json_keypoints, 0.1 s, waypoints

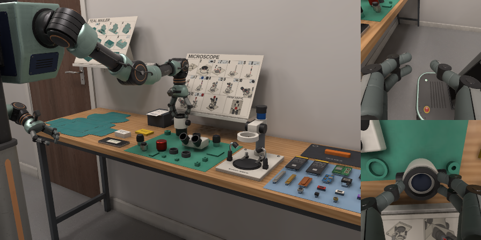R 656 -309 118, 0 0 -100, 12 99 0, 50, tips 0 -34 145, 12 33 146, -12 33 147. L 219 92 66, 0 -88 -47, -100 0 0, 30, tips 0 24 145, 12 -23 146, -12 -23 146. Base. Camera -714 -1093 532, 84 48 -27, 49 -87 -3
{"right": {"points": [655.7, -308.9, 238.3, 651.6, -343.6, 118.4, 660.2, -274.3, 118.3], "thumb": [0.0, -33.9, 144.8], "index": [11.5, 32.7, 146.3], "middle": [-11.5, 33.4, 146.6]}, "left": {"points": [219.6, 198.5, 121.7, 194.4, 92.5, 65.6, 244.1, 92.3, 65.7], "thumb": [0.0, 24.0, 145.2], "index": [11.5, -22.9, 146.5], "middle": [-11.5, -22.7, 146.4]}, "base": [0.0, 0.0, 0.000]}

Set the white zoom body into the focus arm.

{"right": {"points": [639.8, -338.9, 274.2, 636.7, -366.2, 154.1, 643.8, -311.2, 154.2], "thumb": [0.0, 3.5, 129.4], "index": [11.5, 1.8, 136.3], "middle": [-11.5, 1.4, 135.7]}, "left": {"points": [218.9, 199.7, 120.8, 193.2, 93.2, 65.8, 243.6, 92.9, 65.8], "thumb": [0.0, 23.7, 145.1], "index": [11.5, -22.6, 146.5], "middle": [-11.5, -23.3, 147.2]}, "base": [0.0, -0.3, 0.000]}
